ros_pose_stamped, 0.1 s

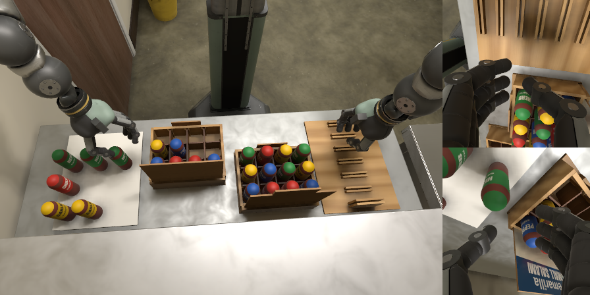R 479 -376 161, 17 24 -96, -70 72 5, 48, tips 0 -34 145, 23 32 146, 0 32 146, -23 32 147. L 500 229 172, -16 0 -99, 99 -2 -16, 15, tips 0 17 145, 23 -15 146, 0 -15 146, -23 -15 146. Base. Camera 767 -141 769, -39 4 -92, 8 100 1
right_pose: {position: {x: 0.4787, y: -0.3757, z: 0.1608}, orientation: {x: -0.369, y: 0.918, z: 0.080, w: 0.124}}
right_gripper: {position: 0.0482}
right_thumb: {thumb_x: 0.0000, thumb_y: -0.0335, thumb_z: 0.1451}
right_index: {index_x: 0.0230, index_y: 0.0317, index_z: 0.1463}
right_middle: {middle_x: 0.0000, middle_y: 0.0324, middle_z: 0.1464}
right_ring: {ring_x: -0.0230, ring_y: 0.0316, ring_z: 0.1468}
left_pose: {position: {x: 0.5001, y: 0.2291, z: 0.1716}, orientation: {x: -0.713, y: -0.696, z: 0.055, w: 0.055}}
left_gripper: {position: 0.0146}
left_thumb: {thumb_x: 0.0000, thumb_y: 0.0169, thumb_z: 0.1447}
left_index: {index_x: 0.0230, index_y: -0.0146, index_z: 0.1461}
left_middle: {middle_x: 0.0000, middle_y: -0.0154, middle_z: 0.1464}
left_ring: {ring_x: -0.0230, ring_y: -0.0153, ring_z: 0.1462}
base: {forward: 0.0000, left: 0.0000, turn_left: 0.000}

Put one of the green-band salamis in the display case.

right_pose: {position: {x: 0.4801, y: -0.4003, z: 0.1600}, orientation: {x: -0.369, y: 0.918, z: 0.079, w: 0.124}}
right_gripper: {position: 0.0487}
right_thumb: {thumb_x: 0.0000, thumb_y: -0.0341, thumb_z: 0.1452}
right_middle: {middle_x: 0.0000, middle_y: 0.0330, middle_z: 0.1468}
right_ring: {ring_x: -0.0230, ring_y: 0.0319, ring_z: 0.1469}
left_pose: {position: {x: 0.5000, y: 0.2288, z: 0.1717}, orientation: {x: -0.713, y: -0.696, z: 0.055, w: 0.055}}
left_gripper: {position: 0.0150}
left_thumb: {thumb_x: 0.0000, thumb_y: 0.0166, thumb_z: 0.1446}
left_index: {index_x: 0.0230, index_y: -0.0145, index_z: 0.1462}
left_middle: {middle_x: 0.0000, middle_y: -0.0155, middle_z: 0.1464}
left_ring: {ring_x: -0.0230, ring_y: -0.0154, ring_z: 0.1461}
base: {forward: -0.0001, left: -0.0001, turn_left: 0.000}
